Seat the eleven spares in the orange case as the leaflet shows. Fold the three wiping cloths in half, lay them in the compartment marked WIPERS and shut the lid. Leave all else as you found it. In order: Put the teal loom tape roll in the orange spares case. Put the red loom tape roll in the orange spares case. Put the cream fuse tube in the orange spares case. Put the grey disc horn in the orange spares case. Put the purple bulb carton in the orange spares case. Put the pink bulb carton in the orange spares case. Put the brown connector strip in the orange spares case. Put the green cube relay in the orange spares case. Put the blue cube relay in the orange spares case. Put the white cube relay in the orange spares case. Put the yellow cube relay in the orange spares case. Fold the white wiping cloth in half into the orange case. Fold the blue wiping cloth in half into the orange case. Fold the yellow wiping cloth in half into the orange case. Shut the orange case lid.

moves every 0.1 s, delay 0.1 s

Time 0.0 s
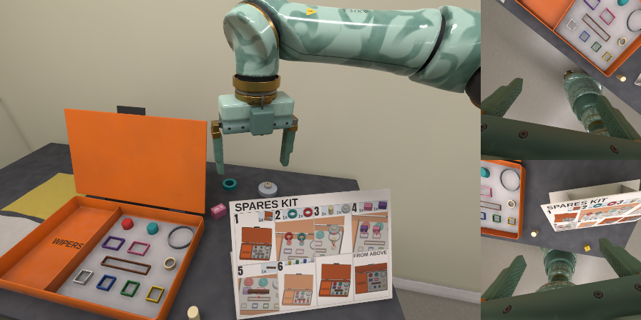C534 R509562335500600499598500522110e577514313 L394565305500600501598500522110e371535240 E488534

hold
E509510
E530534
E553562
E566577
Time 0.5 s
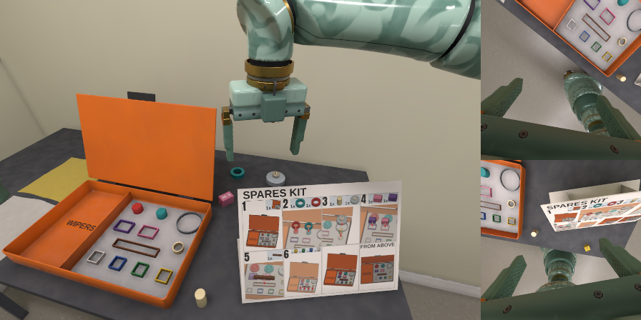C538 R516560335500600499599500515110e583512308 L399564312500600500599500515110e372534250 E492538

E560569
E539544
hold
hold
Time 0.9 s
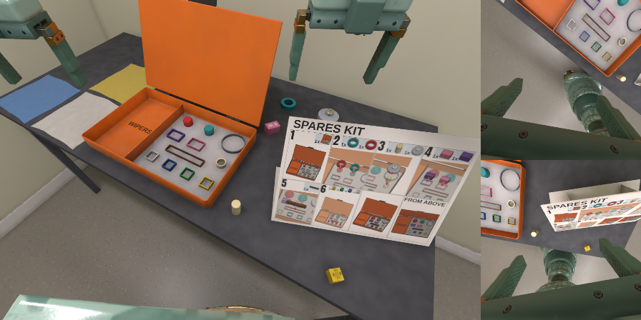C554 R541555332500600499600500492110e599507290 L421558337500600500600500492110e380528282 E505554

hold
hold
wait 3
B502501503
B505502507
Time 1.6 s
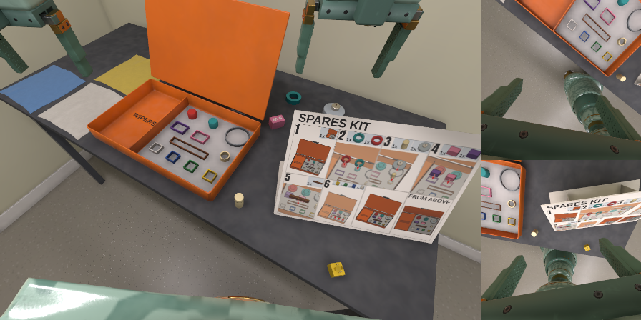C555 R542555332500600499600500490110e600507289 L423558339500600500600500491110e381528284 E506554

R499500500 L499500500 B508502511
B511503515
B513504519
B515505522
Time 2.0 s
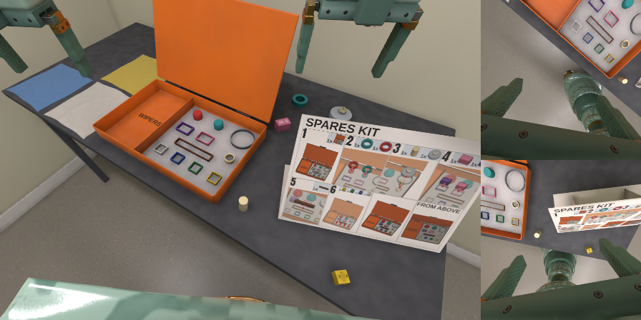C554 R542555332500600499600500490110e600507289 L423558338500600500600500491110e381528284 E506554

B518506526
L500500500 B520507529
R500500501 B522508531
B524508533
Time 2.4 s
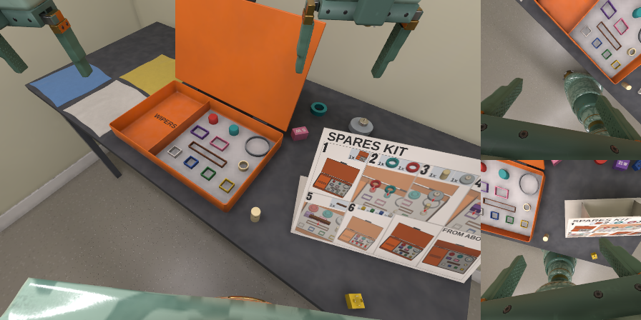C554 R542555332500600499600500490110e600507289 L423558338500600501600500491110e381528284 E506554

B525508535
B525509536
B526509537
B526509538
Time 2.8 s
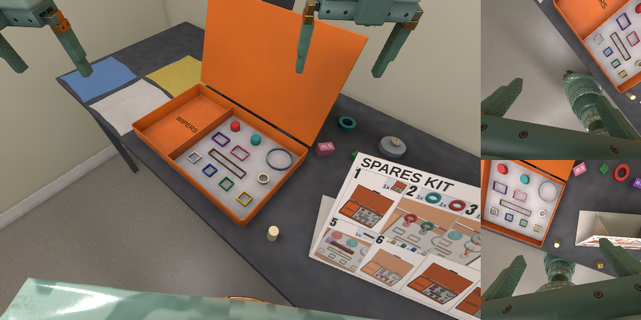C555 R542555332500600499600500490110e600507289 L423558338500600500600500491110e381528284 E506554

B526509538
B526509537
B525509535
B524508534
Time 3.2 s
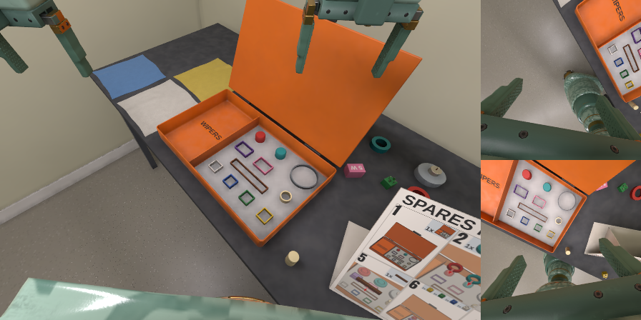C555 R542555332500600499600500490110e600507289 L423558338500600500600500491110e381528284 E506554

B522508532
B521507530
B519506527
B517505524
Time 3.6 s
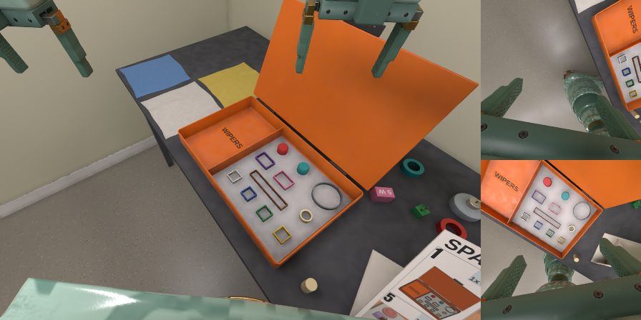C555 R542555332500600499600500490110e600507289 L423558338500600500600500491110e381528284 E506554

B514505520
B512504517
B509503513
B506502509
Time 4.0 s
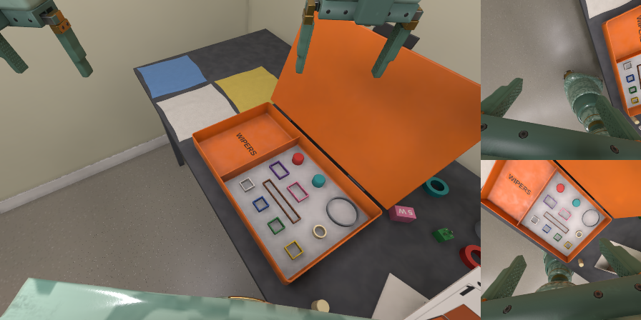C555 R542555332500600499600500490110e600507289 L423558338500600500600500491110e381528284 E506554

B503501504
hold
hold
hold
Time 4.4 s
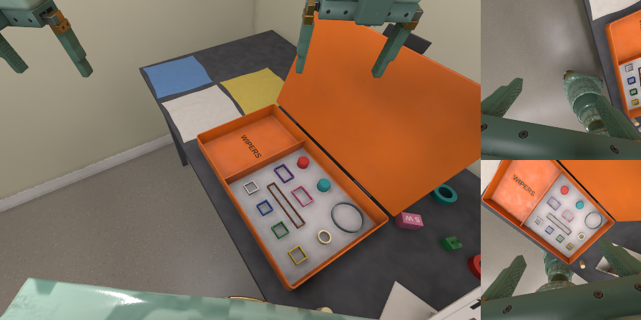C555 R542555332500600499600500490110e600507289 L423558338500600500600500491110e381528284 E506554

hold
E497500
E481500
E454500
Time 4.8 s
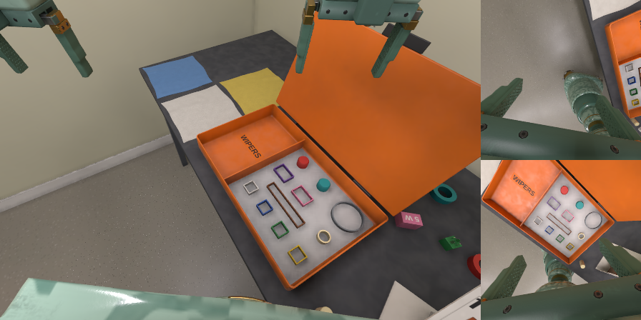C555 R542555332500600499600500490110e600507289 L422558338500600500600500491110e381528284 E506554

E428500
E418500
E431500
hold
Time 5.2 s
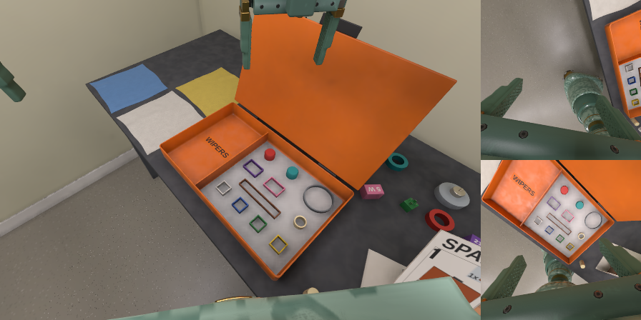C555 R516555338500600499599500516110e582507312 L399558315500600500599500516110e372528251 E491554

hold
hold
hold
hold
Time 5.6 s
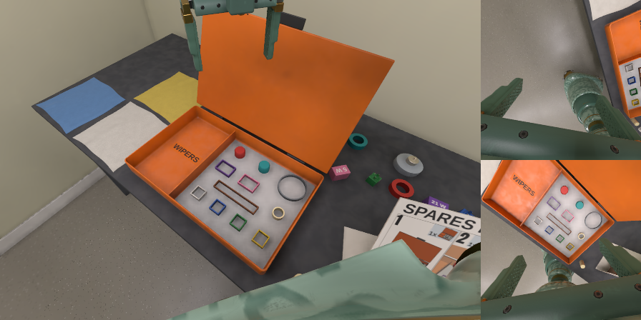C555 R500555339500600499596500530110e570507322 L388558299500600500595500530110e370528232 E483554

hold
hold
R507500498500501500500
R514501497500503500500
R522501496501505500500
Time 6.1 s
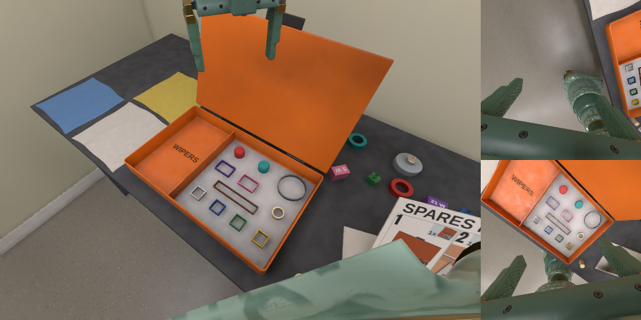C555 R502555339500600499596500528110e572507322 L388558299500600500595500530110e371528232 E483554

R529502496501506500496
R537503494500507500500
R543503493500508500500
R545503493501509500500
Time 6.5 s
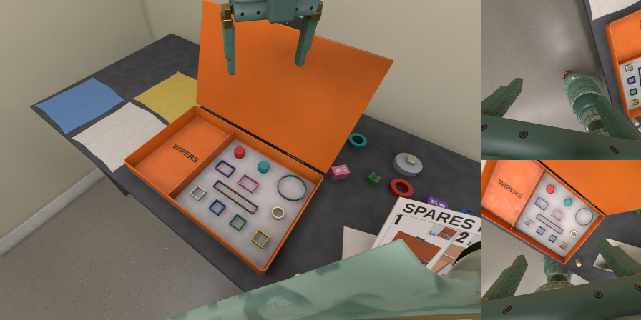C555 R516556337500600500598500519106e584508320 L388558299500600500595500530110e371528232 E483554

R545504493501509500500
R545504492500509499500
R546504492500510499497
R546503493501510499500
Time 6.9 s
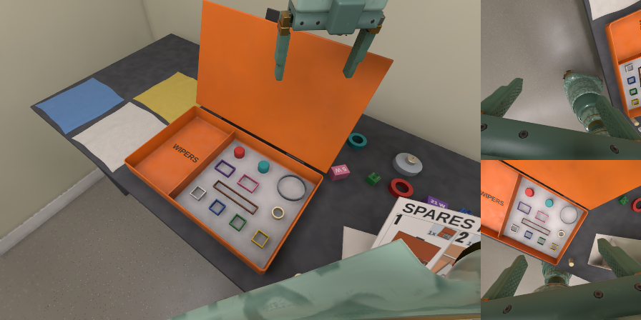C555 R536558334500600502600500505105e603512312 L388558299500600500595500530110e370528232 E483554

R546503493501509499500
R545504493500509500500
R545504493500509500500
R546504493501509499500
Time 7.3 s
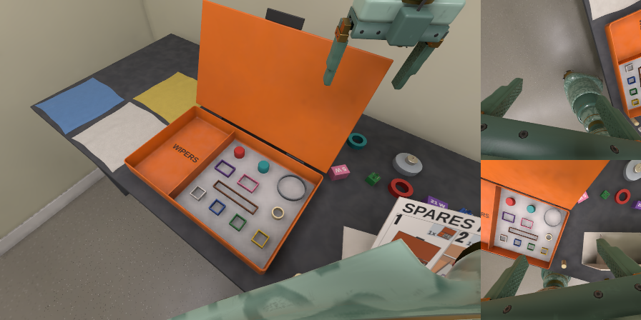C554 R556560331500600503600501490103e619519301 L388558299500600500595500530110e370528232 E483554

R546504493501510499496
R545506496500510499500
R545509500500510499500
R544513505501509499500
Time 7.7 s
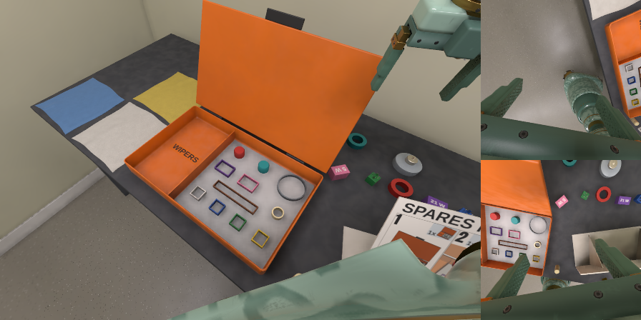C554 R576562329500600504597501476099e630529287 L388558299500600501595500530110e370528232 E483554

R542517508502508498500
R540520513503507498500
R538522517503506498497
R535523520503506498500
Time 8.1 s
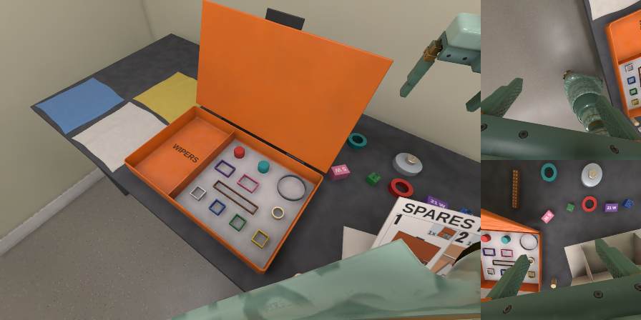C554 R594570333502600508594501465098e635539277 L388558299500600501595500530110e370528232 E483554

R533525522503507498500
R531528523503507498500
R527530523504506497500
R522532524505503497500
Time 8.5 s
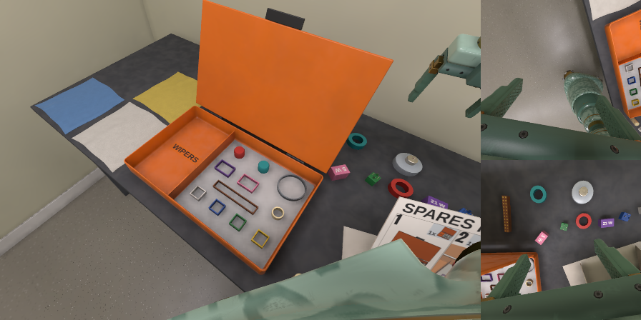C554 R608582343505599511590500456096e636543273 L388558299500600501595500530110e370528232 E483554

R516535525505500497496
R509537525506497497500
R504538524506496497500
R501534521506496497500
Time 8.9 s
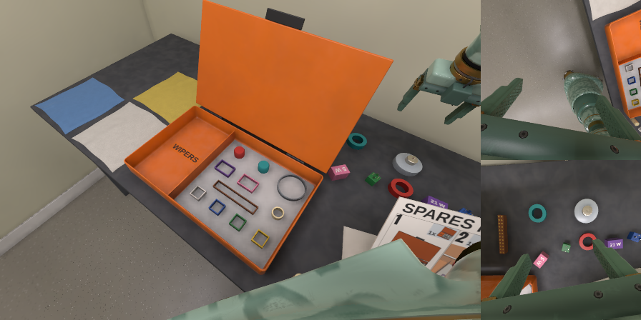C555 R613598353509598518590500456092e636542275 L388558298500600500595500530110e370528232 E483554

R499527517505496498500
R498520513504497499500
R498514509503498499497
R500507504501499499497
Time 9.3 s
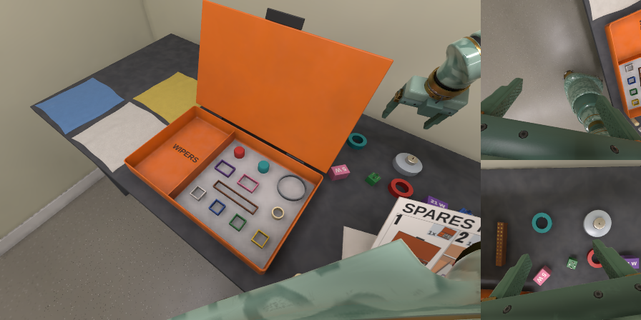C555 R613610360510596525592500461092e634540281 L388558299500600500595500530110e370528232 E483554

R500502501
hold
hold
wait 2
R498504503501499500500
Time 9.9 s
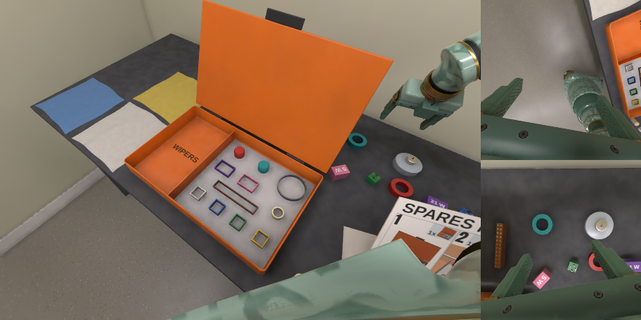C555 R613611361511596525592500461089e633540282 L388558299500600500595500530110e370528232 E483554

R495510507
R492516510501499499500
R490522514502498499497e490500518
R488528517503498500500e486504524
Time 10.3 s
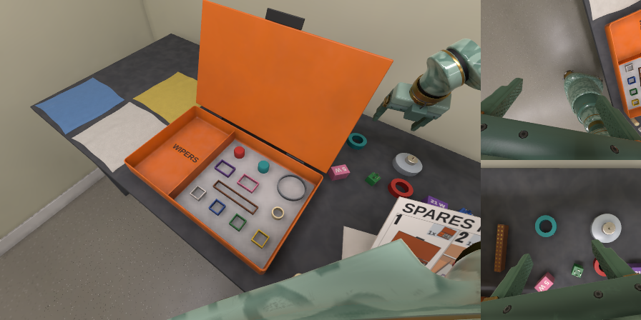C554 R610616365511596527593500463087e631538286 L388558298500600501595500530110e370528232 E483554

R488534520503498500500e483506528
R490537520503498499500
R493537518502498499500
R497533514
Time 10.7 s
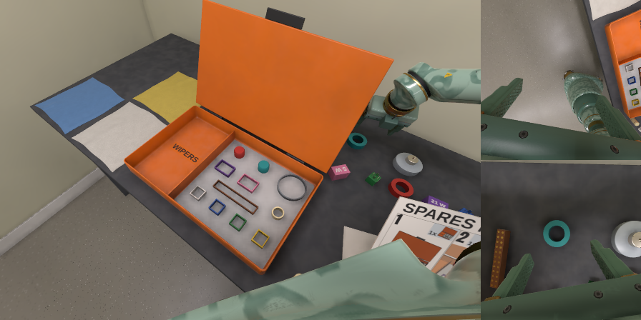C555 R605632373511595530594500466086e624541298 L388558298500600500595500530110e370528232 E483554

R500528511501499500497
R501521508501500500497
R501514505500500500497
R501507502
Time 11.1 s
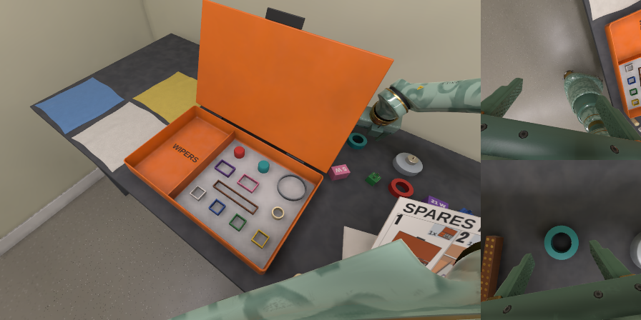C555 R605643377511595531594500466083e617546306 L388558298500600500595500530110e370528232 E483554

hold
R501499500
hold
hold
hold
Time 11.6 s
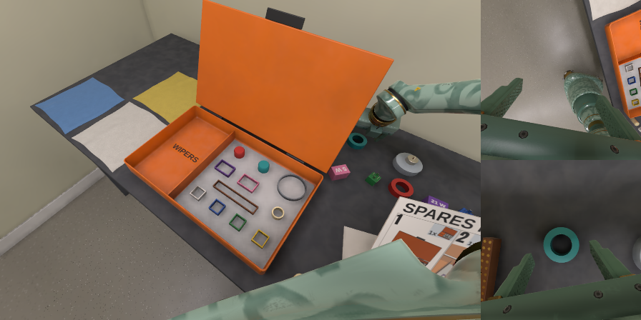C555 R605645378511595531594500466083e616547307 L388558298500600500595500530110e370528232 E483554

R500501500
R500503500
R500505501
R501505501
R501505501
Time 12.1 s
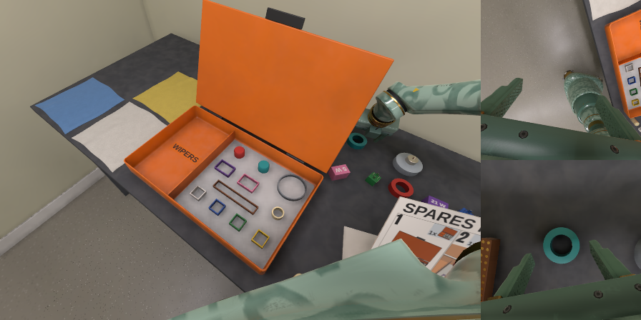C554 R605646378511595531594500466083e615548307 L388558298500600500595500530110e370528232 E483554

R501505501
R501505501
R500504501
R500504502
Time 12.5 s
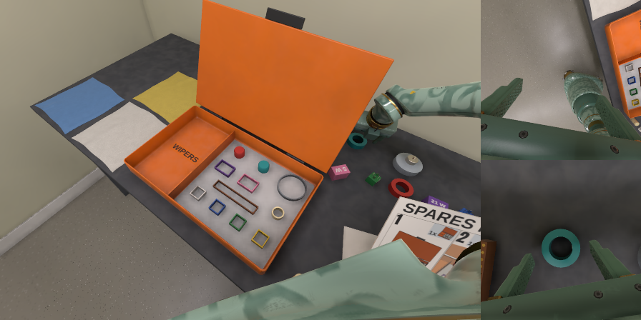C555 R606649379511595531594500466083e614550308 L388558298500600500595500530110e370528232 E483554

R501505502
R501505501
R501505501
R501504501
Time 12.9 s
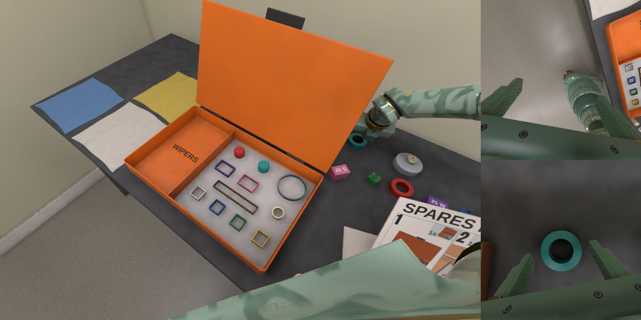C555 R606651380511595530594500466083e612551309 L388558298500600500595500530110e370528232 E483554

R500505501
R500505501
R501505501
R501505501
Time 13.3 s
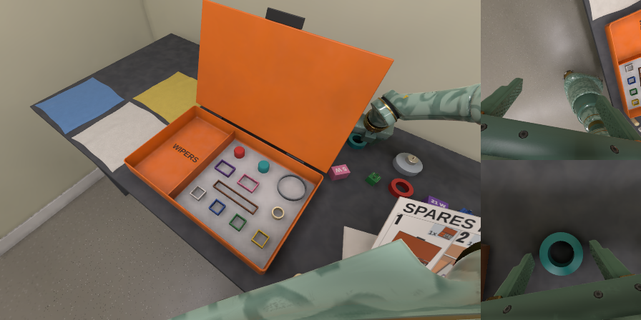C555 R606653380511595531594500466083e611553310 L388558298500600500595500530110e370528232 E483554

R501505501
R500503501
hold
hold
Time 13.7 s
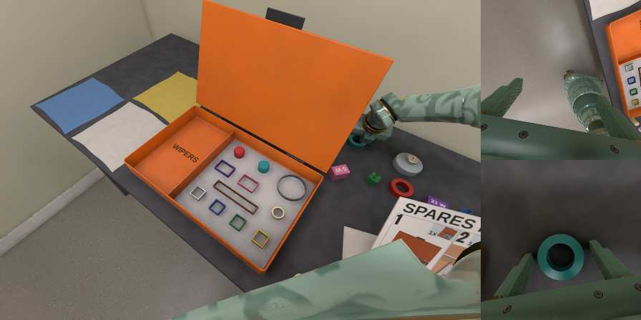C555 R606655381511595531594500466083e609555311 L388558298500600500595500530110e370528232 E483554

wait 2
R501500500500501500494
hold
R500499499500500500494
hold
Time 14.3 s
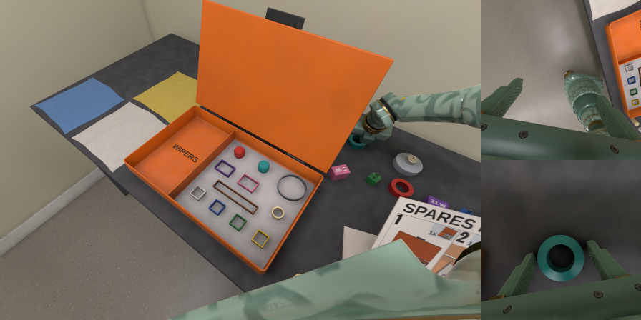C555 R607656381511595530594500466077e609555311 L388558298500600500595500530110e370528232 E483554

R500499500500500500494
R500500500
R500500500500500500494
hold
